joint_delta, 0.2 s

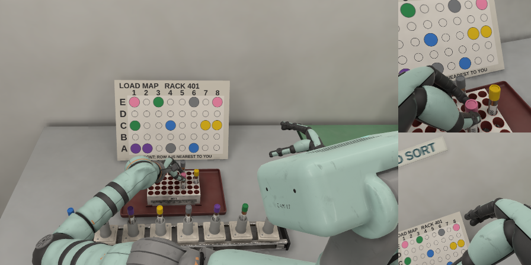R joints 49 15 -29 136 45 -105 136, 412 46 392, 30 88 -37, 95 -26 16, 81, tips 13 -10 103, 18 89 104, 3 90 105. L joints 17 58 -18 103 69 -48 72, 517 297 106, 20 -62 -76, -95 -31 0, 3, tips 13 -29 104, 13 -53 105, 6 -37 60. Torso joints 326. Camera -219 154 883, 78 10 -62, 17 -98 5

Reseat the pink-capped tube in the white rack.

L512524510525520472532497t501493498i501507498m500500497
